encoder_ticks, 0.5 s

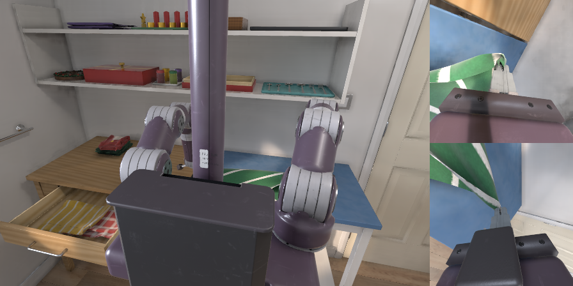R joints 11 50 31 80 0 -35 -96, 634 -302 940, 79 -15 -60, 60 -2 80, 2. L joints 3 63 25 74 -1 -34 -81, 660 219 892, 80 4 -60, 59 18 79, 3. Torso joints 805. Base. Camera -392 -88 1537, 88 20 -42, 23 -97 1
2175,2617,2402,2960,2046,1653,960,2,2083,2760,2334,2886,2039,1657,1128,3,805,0,0,2048

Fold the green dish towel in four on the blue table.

2165,2709,2357,2856,2046,1707,968,0,2083,2921,2256,2711,2032,1748,1115,0,805,0,0,2048
